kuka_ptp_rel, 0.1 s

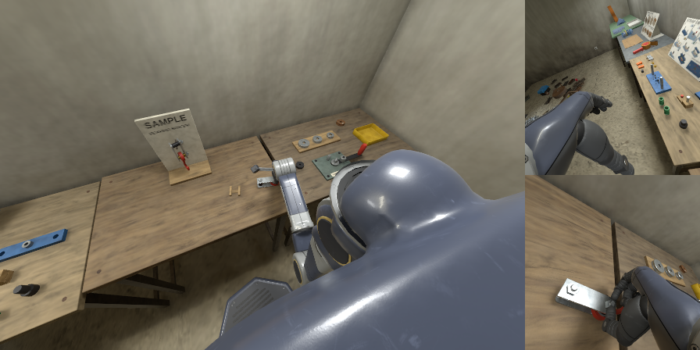R joints 14 4 9 98 -10 -66 16, 445 -381 862, 0 0 -100, 79 -62 0, 4, tips 17 32 107, 18 60 109, 6 43 71, -9 40 63, -22 39 57. L joints 99 103 -65 119 68 -107 107, 341 480 1231, 25 8 -97, -3 -100 -9, 96, tips 15 12 123, 21 -106 124, 4 -106 125, -13 -107 122, -28 -104 102. Torso joints 670. Base. Head -36 53. Camera 91 -43 1523, 49 -36 -80, -59 -81 0

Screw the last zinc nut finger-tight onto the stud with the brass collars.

R: PTP_REL {A1 0.00, A2 -0.03, A3 0.00, A4 -0.13, A5 -0.01, A6 0.15, A7 0.03}
R: GRIP(0.0)
